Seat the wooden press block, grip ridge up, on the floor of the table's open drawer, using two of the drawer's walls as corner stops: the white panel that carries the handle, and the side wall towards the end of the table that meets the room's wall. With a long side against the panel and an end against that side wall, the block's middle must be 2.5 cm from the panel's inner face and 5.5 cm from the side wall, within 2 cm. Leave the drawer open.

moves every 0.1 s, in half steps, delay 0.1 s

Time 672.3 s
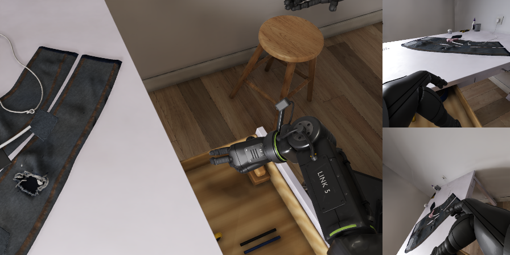C555 R563602403434512426430526567081t513490603i518589604m503590605r489590602l476588586e640605485 L528665355482583553592495539081t513511603i520414605m505411606r492466555l482467550e572618267

done
